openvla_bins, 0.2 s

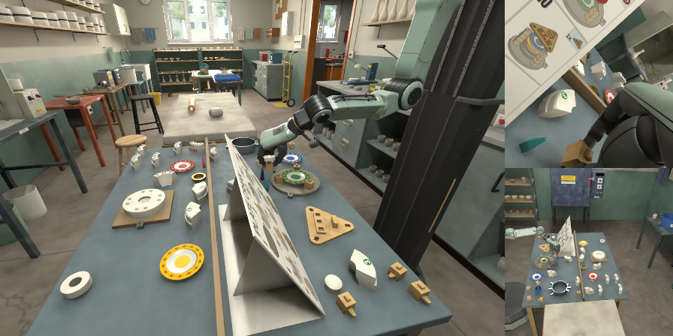R 64 -21 851, -6 66 75, -100 -6 -2, 8, tips 20 36 148, 21 76 150, 8 52 78, -13 50 70. Base. Camera 501, -1 -88 -48

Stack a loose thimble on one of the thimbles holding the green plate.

153 130 123 129 163 148 0 128 128 128 128 128 128 128 129 127 128 128 127 128 128 128
